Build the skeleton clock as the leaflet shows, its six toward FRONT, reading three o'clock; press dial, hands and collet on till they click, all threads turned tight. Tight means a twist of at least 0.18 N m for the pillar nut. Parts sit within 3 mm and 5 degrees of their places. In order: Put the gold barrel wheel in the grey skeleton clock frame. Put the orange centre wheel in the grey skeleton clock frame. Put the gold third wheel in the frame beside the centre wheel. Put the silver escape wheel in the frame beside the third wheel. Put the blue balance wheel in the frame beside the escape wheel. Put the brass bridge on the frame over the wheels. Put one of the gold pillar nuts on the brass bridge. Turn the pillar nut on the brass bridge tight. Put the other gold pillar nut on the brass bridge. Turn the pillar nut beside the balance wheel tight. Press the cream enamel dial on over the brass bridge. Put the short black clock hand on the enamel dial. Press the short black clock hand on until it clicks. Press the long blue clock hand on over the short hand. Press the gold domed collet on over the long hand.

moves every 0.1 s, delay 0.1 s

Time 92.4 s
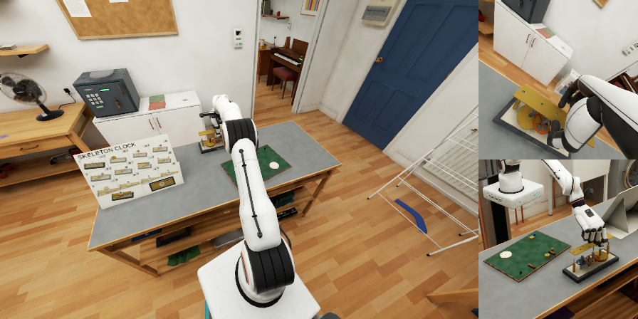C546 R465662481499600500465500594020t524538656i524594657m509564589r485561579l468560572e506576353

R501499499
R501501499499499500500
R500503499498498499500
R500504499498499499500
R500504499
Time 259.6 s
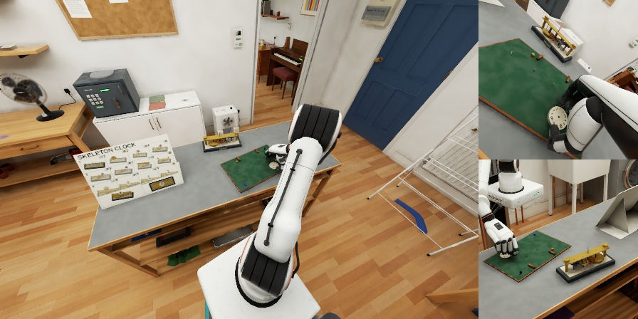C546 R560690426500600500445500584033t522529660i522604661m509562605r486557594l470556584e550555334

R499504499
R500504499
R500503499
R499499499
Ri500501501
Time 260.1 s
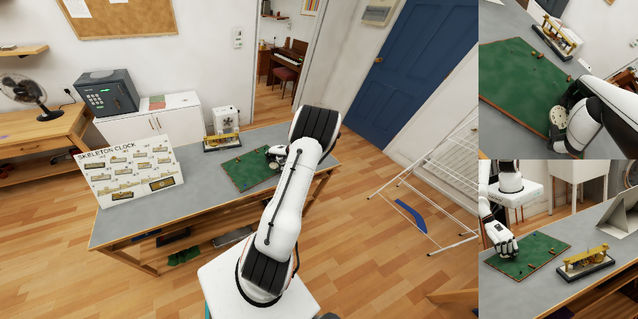C545 R560691426500600500445500584033t522529660i522604661m509562605r486557594l470556584e550555334

hold
R500499499
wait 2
Rt502504494i501497494
Rt502505494i501495494
Ri501495496
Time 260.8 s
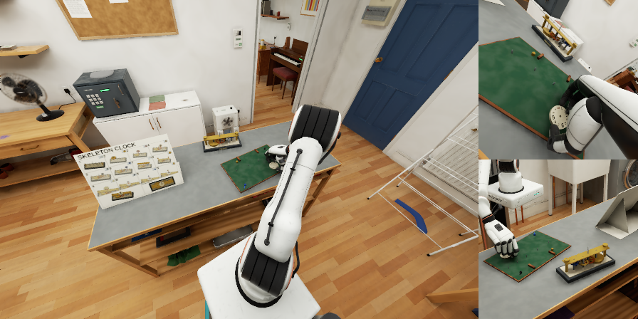C545 R560691426500600500445500584030t523531657i523602658m509562605r486557594l470556584e550555334

Rt500501500i500501500
Rt499501503i501497499m500500499r500500499l500500499
R500500499t499506502i501494498m500499495r500500496l500500496
Rt500510497i501489496l501500496
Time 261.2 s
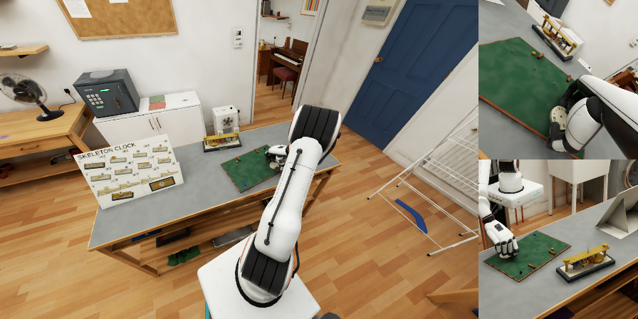C545 R560691426500600500445500584027t523533657i524600656m509562604r486557593l470556584e550555334

R500501499m500500495r500500496l501501496
Rt501510495m500500495r500500496l501501496
Rr500500496
Ri501491498m500500496r499501496l500501497
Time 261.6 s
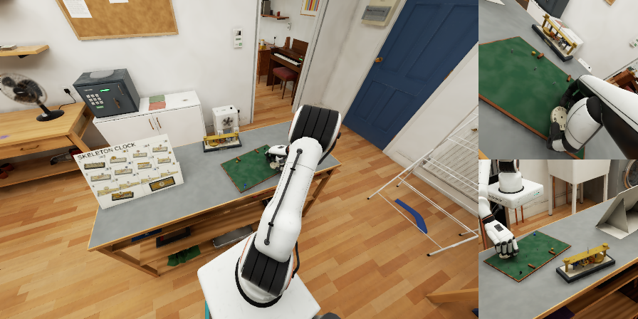C545 R560691426500600500445500584026t523532657i524599656m509562597r486557587l470557578e550556334

Rt501511496m500500496r499501496l500501497
hold
Rm500501496r500501496l500501497
Rt501510496i502490497l500501497
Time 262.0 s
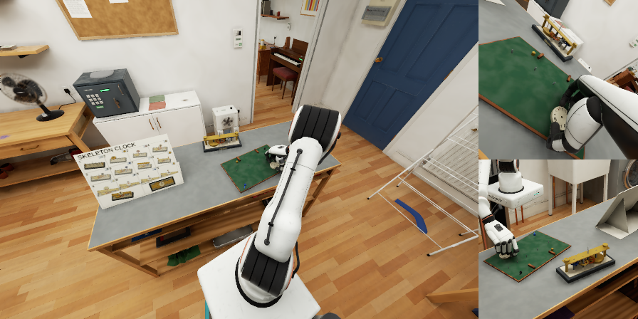C545 R560691426500600500445500584020t524537655i524595655m509562593r486558583l470558575e550556334

Rt501509497m500501497r500502498
Ri502490497m500501498r500502499l500501499
R499497499i501490497r499502499
R498490500t500510497r499502499
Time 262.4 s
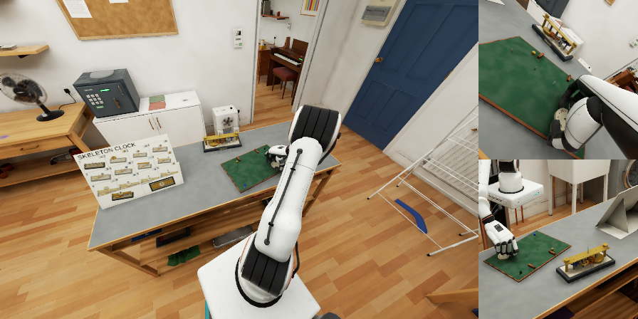C545 R560691426500600500445500584020t524537655i525595656m509563589r486560580l469559572e550556334

R496481502500501500500i501490497
R489475506500503499500t501508497i501493498
R480473511500506500500t501505499i501496500
R472477516500507500500t500494503i499503504m499498517r500496514l501496512
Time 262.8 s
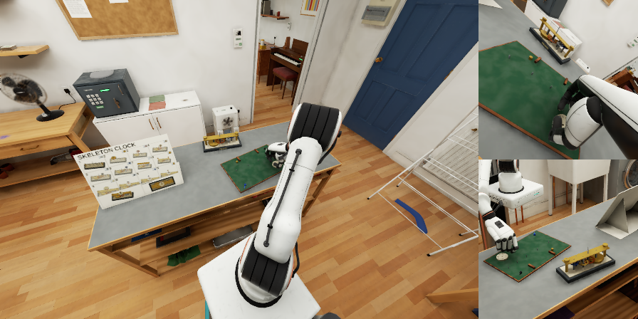C545 R557683428500600500448500586004t525548651i526584652m509564589r485561580l469560572e546551331

R479487511500505500500t499498503i499500504
Rt499501503i499499503l501497510
R500499499t500506501i500496501
Rt500506500i501495500m500501501
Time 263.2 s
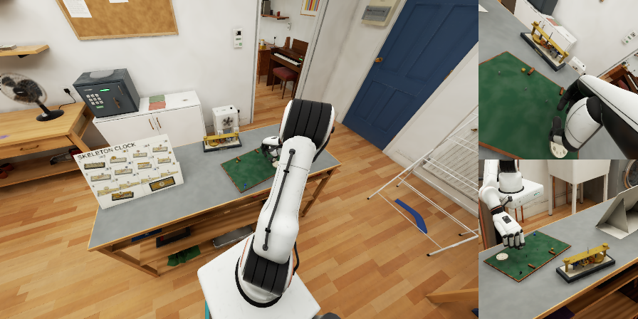C546 R550679432500600499453501588004t524548655i525584657m508561605r486557593l469555584e543550330

Rt500505500i501494500
Ri501494499
Rt500503500i500494499
Rt500503500i500495500
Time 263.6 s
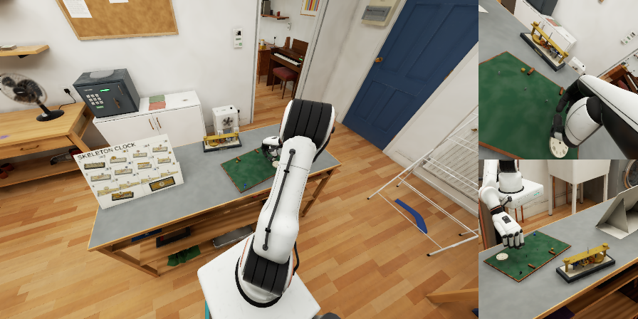C546 R550679432500600500453500588000t524553655i526578657m509562605r486557594l470555585e543550330

R500498499t500497500i499506500
R504493498500499500500t500490500i499512500
R510490498500498500500t500484501i499517499
R519495497500495500500t499482502i498517500m499500500
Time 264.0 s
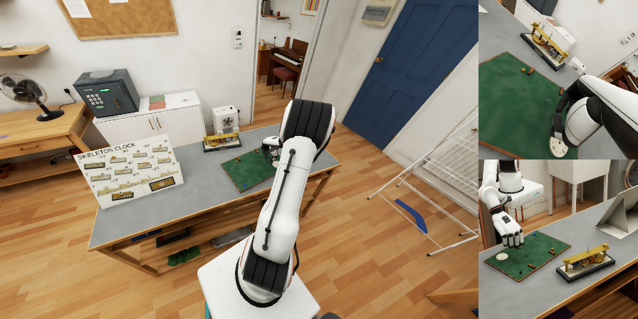C546 R552677432500600500452500588004t524548655i526585657m509562606r486557594l470555585e543549329

R526504496500492500500t496483506i497517506
R528511495500492500500i497511506m501500500
R525512496500493500500m501500500
R518512497500495500500
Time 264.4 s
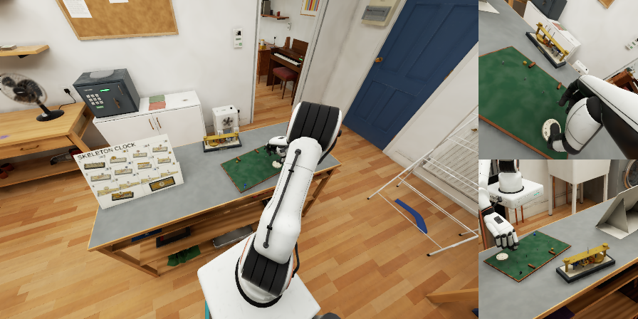C546 R562680431500600500443500582032t521529661i522604662m509562606r486557594l470555585e550554333

R511510497
R504506498500499500500
R501500499t502500500
hold
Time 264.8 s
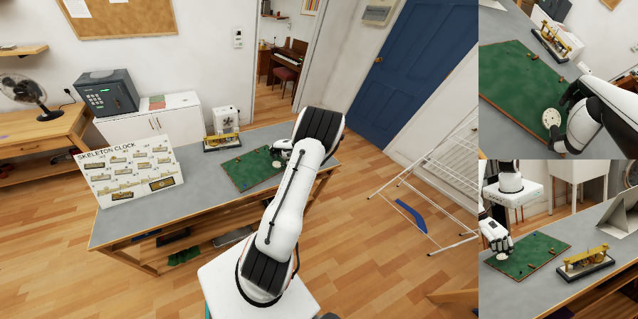C546 R567683430500600500440500580033t520528661i522604662m509562606r486557594l470555585e553557334

Rt501500500
R499500499
R498501498
R498503498
R498504498
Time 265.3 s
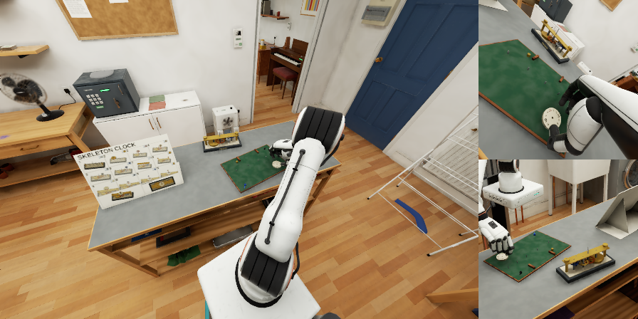C546 R566684430500600500440500580033t522529661i522604662m509562606r486557594l470555585e553557334

R498505497
R498505497
R499505498
R499504499
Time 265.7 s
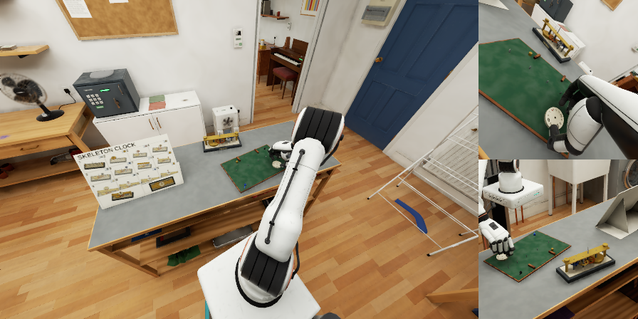C545 R566686429500600500440500580033t522529661i522604662m509562606r486557594l470555585e553557335

R499504499
R499504499
R499505499
R499505499
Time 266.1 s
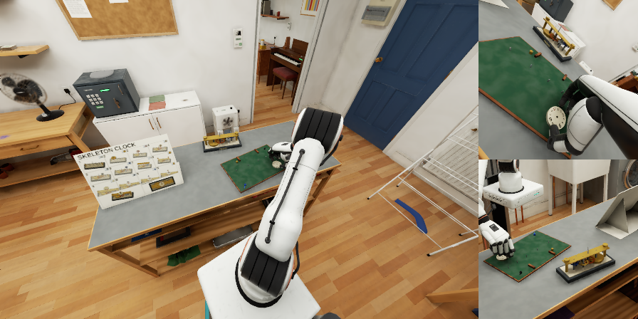C546 R566689429500600500440500580033t522529661i522604662m509562606r486557594l470555585e553558336

R500505499
R500505499
R500504499
R499499499
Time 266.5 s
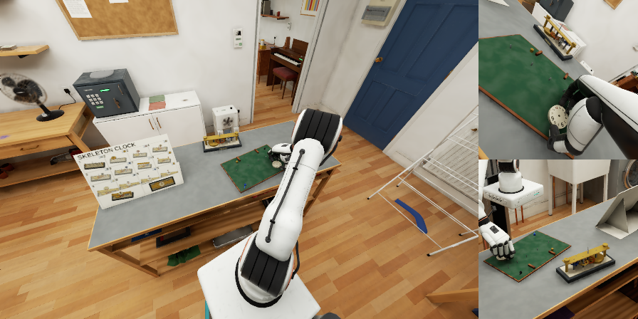C545 R566691429500600500440500580033t522528661i522604662m509562606r486557594l470555585e554559337

hold
hold
R500499499
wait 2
Rt501504494i501496494
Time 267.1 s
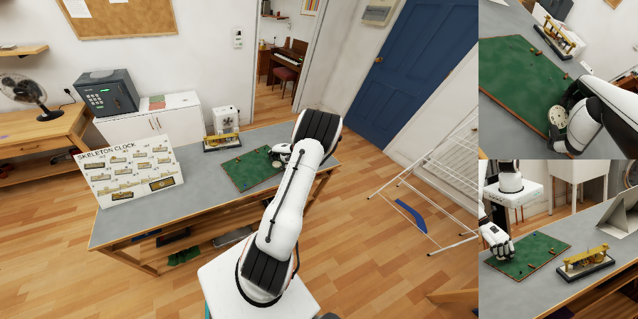C546 R566691429500600500440500580032t522529660i522603661m509562606r486557594l470555585e554559337

Rt501505494i501495494
R500500499
Rt499499502i500499500
R499500499t499503502i501495499m500500497r500501498l501501498
R499500499t500508501i501491498m500499495r500500496l501501496
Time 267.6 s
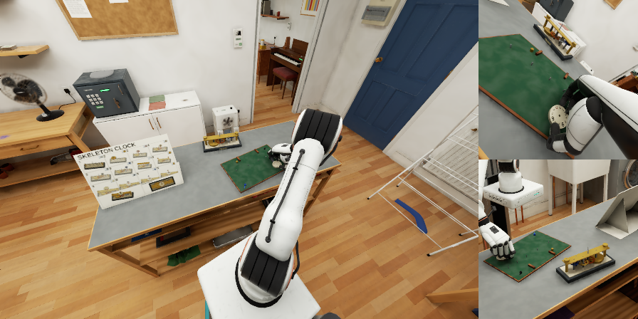C545 R566691429500600500440500580030t522530658i523601658m509562605r486557593l470555584e554559337

Rt501512498i502490497r500500496
Rm500500495r500500496l501501496
R499501499t501512496i502489496m500500495r500500496l501501497
Rr500501496l501501497
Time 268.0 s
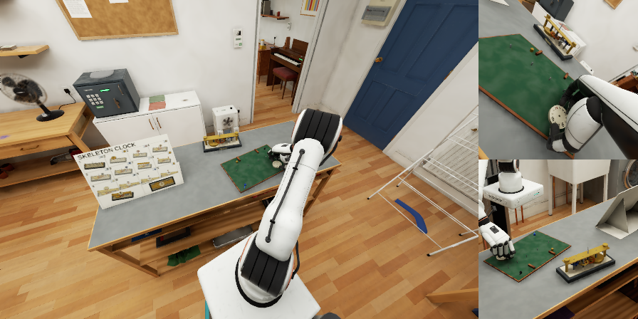C545 R566691429500600500440500580029t523531658i524602658m509562598r486557588l470557579e554559337

Rm500500496r500501496l500501497
Rm500500496r500501496l500501497
hold
Rm500501496r500501496l500501497
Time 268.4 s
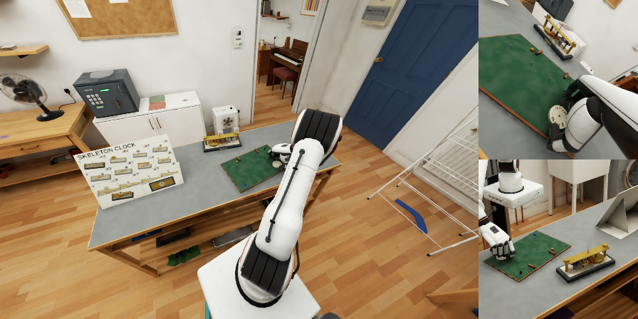C545 R566691429500600500440500580029t523531658i524601658m509561593r486558583l470558575e554559337

hold
R499497499
R498490500500501500500m500502498r499502498l500501499
R494483502500502500500
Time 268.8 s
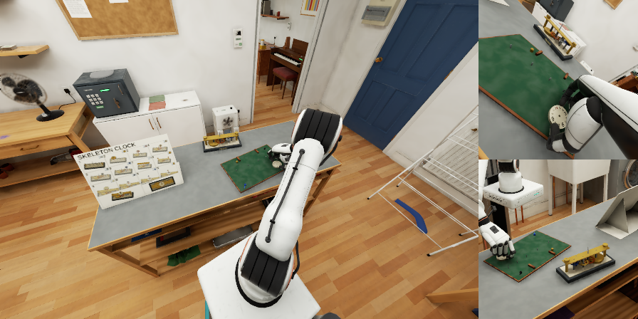C546 R566689429500600500441500580030t523531658i524601658m509563590r486559580l469559573e553558336

R484480507500504500500
R475481513500506500500
R466484518500508500500
R462486520501511499500
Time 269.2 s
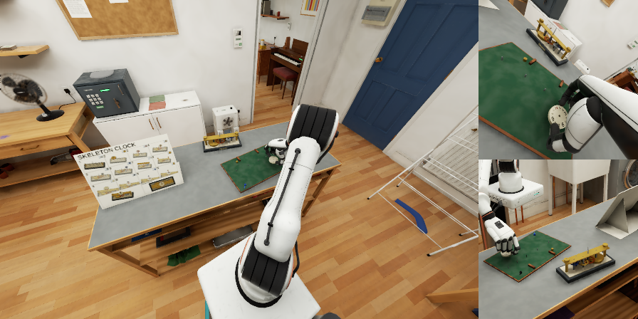C545 R556682435500600500448500585030t523531658i524601658m509564589r485560580l469560572e547554334

R459487521501513499500
R458487522501514500500
R457487523501515500500
R459488522501515500500
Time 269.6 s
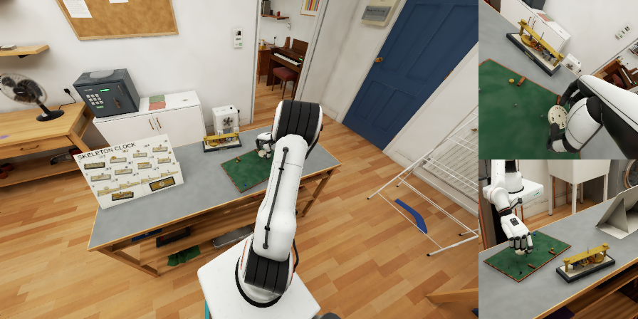C546 R538677444500600499467501595030t523531658i524601658m509564589r485560580l469560572e536551334

R465489518501514499500
R471491516501512499500
R474491514501510500500
R476492512501509500500
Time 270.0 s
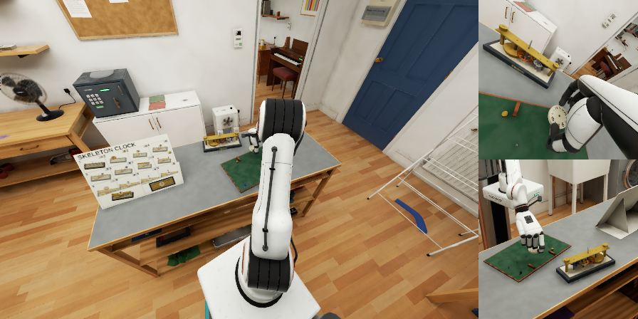C546 R525674452500600499486501599030t523531658i524601658m509564589r485560580l469560572e528551335

R477493511501509500500
R478493511501509500500
R478493511501510500500
R476492512501510500500
